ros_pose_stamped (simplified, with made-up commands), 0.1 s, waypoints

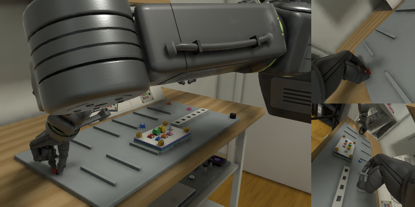R 440 -128 138, 0 0 -100, 36 93 0, 4, tips 15 27 90, 15 52 92, 6 36 62, -8 34 55, -18 33 50. L 478 348 25, 0 0 -100, -100 -2 0, 3, tips 13 -28 104, 14 -50 105, 6 -36 54, -8 -33 49, -17 -32 45. Base. Camera -41 673 361, 58 -76 -30, -79 -61 3
right_pose: {position: {x: 0.4405, y: -0.1285, z: 0.1383}, orientation: {x: -0.185, y: -0.983, z: -0.001, w: 0.000}}
right_gripper: {position: 0.0040}
right_thumb: {thumb_x: 0.0145, thumb_y: 0.0272, thumb_z: 0.0902}
right_index: {index_x: 0.0149, index_y: 0.0516, index_z: 0.0916}
right_middle: {middle_x: 0.0057, middle_y: 0.0361, middle_z: 0.0617}
right_ring: {ring_x: -0.0083, ring_y: 0.0336, ring_z: 0.0551}
right_little: {little_x: -0.0182, little_y: 0.0331, little_z: 0.0500}
left_pose: {position: {x: 0.4782, y: 0.3478, z: 0.0251}, orientation: {x: -0.713, y: 0.701, z: -0.001, w: 0.001}}
left_gripper: {position: 0.0031}
left_thumb: {thumb_x: 0.0128, thumb_y: -0.0276, thumb_z: 0.1041}
left_index: {index_x: 0.0140, index_y: -0.0502, index_z: 0.1050}
left_middle: {middle_x: 0.0056, middle_y: -0.0364, middle_z: 0.0541}
left_ring: {ring_x: -0.0076, ring_y: -0.0330, ring_z: 0.0489}
left_little: {little_x: -0.0170, little_y: -0.0322, little_z: 0.0453}
base: {forward: 0.0000, left: 0.0000, turn_left: 0.000}

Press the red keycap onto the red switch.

right_pose: {position: {x: 0.4402, y: -0.1295, z: 0.1387}, orientation: {x: -0.186, y: -0.983, z: 0.000, w: 0.000}}
right_gripper: {position: 0.0039}
right_thumb: {thumb_x: 0.0146, thumb_y: 0.0273, thumb_z: 0.0902}
right_index: {index_x: 0.0144, index_y: 0.0515, index_z: 0.0915}
right_middle: {middle_x: 0.0057, middle_y: 0.0362, middle_z: 0.0607}
right_ring: {ring_x: -0.0083, ring_y: 0.0336, ring_z: 0.0552}
right_little: {little_x: -0.0181, little_y: 0.0332, little_z: 0.0501}
left_pose: {position: {x: 0.4781, y: 0.3465, z: 0.0518}, orientation: {x: -0.713, y: 0.701, z: -0.001, w: 0.001}}
left_gripper: {position: 0.0000}
left_thumb: {thumb_x: 0.0138, thumb_y: -0.0392, thumb_z: 0.1000}
left_index: {index_x: 0.0154, index_y: -0.0395, index_z: 0.1012}
left_middle: {middle_x: 0.0056, middle_y: -0.0364, middle_z: 0.0540}
left_ring: {ring_x: -0.0078, ring_y: -0.0331, ring_z: 0.0484}
left_little: {little_x: -0.0173, little_y: -0.0331, little_z: 0.0449}
base: {forward: -0.0002, left: 0.0000, turn_left: 0.000}
